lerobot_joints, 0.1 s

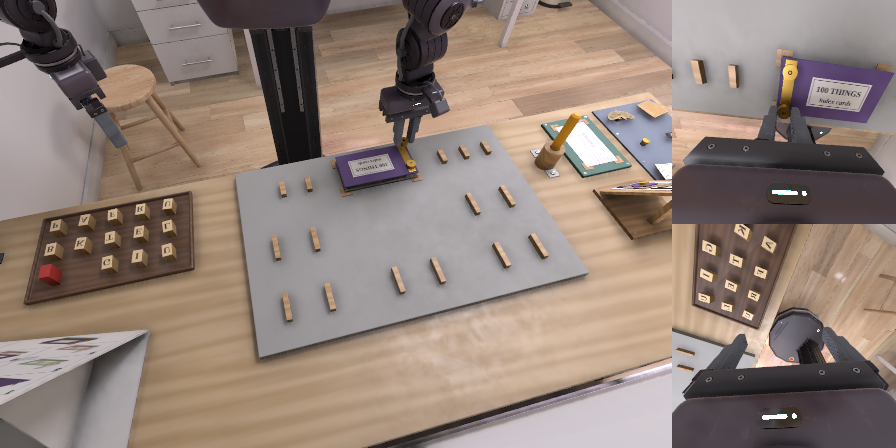R joints 149 66 -141 133 -80 19 -161, 350 -284 184, 0 0 -100, -76 -65 0, 110. L joints 107 77 -120 139 -78 -8 165, 298 274 69, 0 0 -100, 25 -97 0, 19. Torso joints 699. Base. Camera 871 122 629, -54 0 -84, 3 100 -2
{"right_j1.pos": 149.2, "right_j2.pos": 65.9, "right_j3.pos": -141.0, "right_j4.pos": 133.3, "right_j5.pos": -79.7, "right_j6.pos": 18.8, "right_j7.pos": -161.2, "right_grip.pos": 100, "left_j1.pos": 106.8, "left_j2.pos": 77.0, "left_j3.pos": -120.2, "left_j4.pos": 138.7, "left_j5.pos": -78.0, "left_j6.pos": -7.9, "left_j7.pos": 164.5, "left_grip.pos": 17, "t1.pos": 698.9, "forward.pos": 0.0, "left.pos": 0.0, "turn_left.pos": 0.0}

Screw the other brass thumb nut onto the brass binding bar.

{"right_j1.pos": 149.2, "right_j2.pos": 65.9, "right_j3.pos": -141.0, "right_j4.pos": 133.3, "right_j5.pos": -79.7, "right_j6.pos": 18.8, "right_j7.pos": -161.2, "right_grip.pos": 100, "left_j1.pos": 105.5, "left_j2.pos": 76.9, "left_j3.pos": -120.8, "left_j4.pos": 138.0, "left_j5.pos": -76.8, "left_j6.pos": -9.4, "left_j7.pos": 163.7, "left_grip.pos": 13, "t1.pos": 699.0, "forward.pos": -0.1, "left.pos": 0.1, "turn_left.pos": 0.0}
